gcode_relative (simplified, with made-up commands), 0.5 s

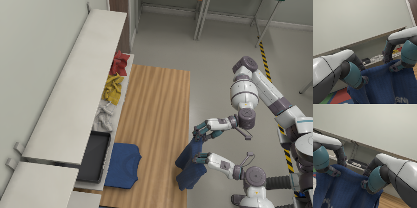R 683 -51 1158, 56 31 -76, 80 1 60, 2, tips 23 48 151, 30 70 153, 6 71 153. L 683 59 1156, 56 -31 -77, -81 -1 -59, 2, tips 22 -49 152, 29 -71 154, 6 -70 154. Base. Camera 908 517 2194, 1 -59 -81, -99 -10 7

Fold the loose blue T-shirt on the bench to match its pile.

T1 G91 G1 X0.6 Y-0.2 Z40.6 A-0.1 B3.4 C0.0 S0.1
T2 G91 G1 X0.1 Y-0.3 Z40.4 A-0.1 B3.4 C-0.1 S0.0
